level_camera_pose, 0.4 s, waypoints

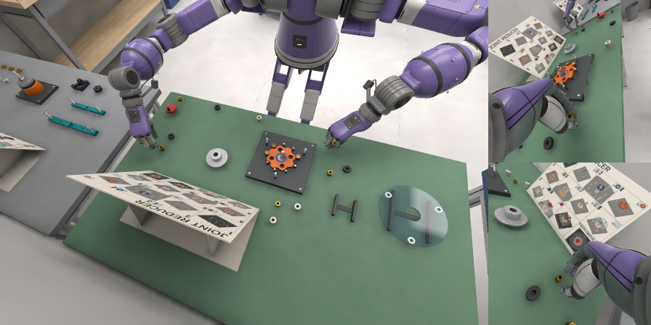R -379 644 460, 0 100 0, 15 0 -99, 25, tips 15 27 125, 24 67 125, 6 67 126, -10 40 65. L 258 651 420, 0 100 -1, 94 0 33, 7, tips 15 -35 124, 24 -55 126, 7 -58 125, -10 -43 56. Base. Camera 696, -7 88 48, 100 8 0
R405661365500600500515500401025t500500500i500500500m500500500r500500500 L565663355500600499594500533007t500500500i500500500m500500500r500500500 B500500500

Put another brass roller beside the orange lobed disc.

L538653344503600495594499533000t502486496i498506498m499506498
